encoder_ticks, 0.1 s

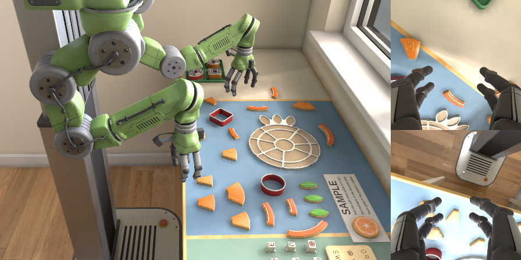R joints -6 -61 55 123 112 157 9, 240 -182 69, 0 0 -100, -33 95 0, 53, tips 18 -34 146, 18 35 146, -18 35 146, -18 -35 147. L joints 17 -11 56 71 112 156 -45, 466 315 59, 0 1 -100, 78 63 0, 90, tips 19 53 147, 18 -53 147, -18 -53 147, -18 53 147. Torso joints 683. Base. Camera 232 -1008 825, 3 80 -60, 100 -3 2
1983,1350,2674,3444,3321,3837,2145,53,18,-34,146,18,35,146,-18,35,146,-18,-35,147,2238,1924,2685,2852,3326,3827,1536,90,19,53,147,18,-53,147,-18,-53,147,-18,53,147,683,0,0,2048

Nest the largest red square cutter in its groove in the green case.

1984,1350,2673,3445,3322,3837,2145,53,18,-34,146,18,35,146,-18,34,146,-18,-34,147,2129,1921,2669,2881,3303,3859,1639,90,19,54,147,18,-53,147,-18,-53,147,-18,53,147,683,0,0,2048
